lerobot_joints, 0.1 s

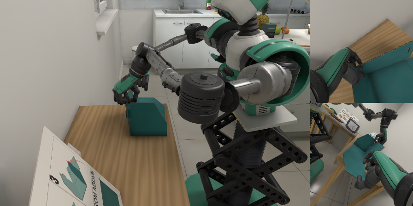R joints 81 78 -90 96 153 -67 -100, 426 -250 39, -3 46 -89, -1 89 46, 27, tips 16 17 106, 16 76 107, 6 43 75, -10 40 66, -21 39 60. L joints 103 35 -89 111 64 -86 81, 505 38 123, -13 -2 -99, -99 -7 13, 0, tips 17 -37 104, 19 -52 108, 6 -45 63, -10 -43 56, -22 -42 51. Torso joints 192. Base. Camera 453 824 555, -6 -88 -48, -100 6 1
{"right_j1.pos": 80.6, "right_j2.pos": 78.4, "right_j3.pos": -89.9, "right_j4.pos": 95.7, "right_j5.pos": 153.4, "right_j6.pos": -67.5, "right_j7.pos": -100.1, "right_grip.pos": 29, "right_thumb_x.pos": 16.3, "right_thumb_y.pos": 17.2, "right_thumb_z.pos": 106.5, "right_index_x.pos": 16.2, "right_index_y.pos": 76.0, "right_index_z.pos": 107.4, "right_middle_x.pos": 6.2, "right_middle_y.pos": 43.4, "right_middle_z.pos": 74.7, "right_ring_x.pos": -10.1, "right_ring_y.pos": 40.3, "right_ring_z.pos": 65.9, "right_little_x.pos": -21.0, "right_little_y.pos": 38.8, "right_little_z.pos": 59.8, "left_j1.pos": 103.4, "left_j2.pos": 34.6, "left_j3.pos": -88.5, "left_j4.pos": 111.0, "left_j5.pos": 63.9, "left_j6.pos": -86.2, "left_j7.pos": 81.0, "left_grip.pos": 0, "left_thumb_x.pos": 16.7, "left_thumb_y.pos": -37.5, "left_thumb_z.pos": 103.8, "left_index_x.pos": 19.1, "left_index_y.pos": -52.1, "left_index_z.pos": 107.5, "left_middle_x.pos": 6.0, "left_middle_y.pos": -45.2, "left_middle_z.pos": 62.9, "left_ring_x.pos": -9.9, "left_ring_y.pos": -43.2, "left_ring_z.pos": 55.7, "left_little_x.pos": -21.9, "left_little_y.pos": -42.2, "left_little_z.pos": 50.9, "t1.pos": 191.9, "forward.pos": 0.0, "left.pos": 0.0, "turn_left.pos": 0.0}

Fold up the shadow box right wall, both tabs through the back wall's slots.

{"right_j1.pos": 80.5, "right_j2.pos": 78.3, "right_j3.pos": -89.9, "right_j4.pos": 95.7, "right_j5.pos": 153.4, "right_j6.pos": -67.4, "right_j7.pos": -100.0, "right_grip.pos": 29, "right_thumb_x.pos": 16.1, "right_thumb_y.pos": 17.1, "right_thumb_z.pos": 107.0, "right_index_x.pos": 16.1, "right_index_y.pos": 76.6, "right_index_z.pos": 107.0, "right_middle_x.pos": 6.3, "right_middle_y.pos": 44.3, "right_middle_z.pos": 75.2, "right_ring_x.pos": -10.2, "right_ring_y.pos": 40.7, "right_ring_z.pos": 66.0, "right_little_x.pos": -20.7, "right_little_y.pos": 38.7, "right_little_z.pos": 59.8, "left_j1.pos": 102.8, "left_j2.pos": 34.5, "left_j3.pos": -89.2, "left_j4.pos": 110.9, "left_j5.pos": 63.7, "left_j6.pos": -86.1, "left_j7.pos": 81.2, "left_grip.pos": 0, "left_thumb_x.pos": 19.3, "left_thumb_y.pos": -49.3, "left_thumb_z.pos": 99.2, "left_index_x.pos": 22.1, "left_index_y.pos": -40.0, "left_index_z.pos": 100.4, "left_middle_x.pos": 6.0, "left_middle_y.pos": -45.2, "left_middle_z.pos": 62.9, "left_ring_x.pos": -10.1, "left_ring_y.pos": -43.4, "left_ring_z.pos": 55.6, "left_little_x.pos": -21.3, "left_little_y.pos": -41.4, "left_little_z.pos": 51.6, "t1.pos": 191.5, "forward.pos": 0.0, "left.pos": 0.0, "turn_left.pos": 0.0}
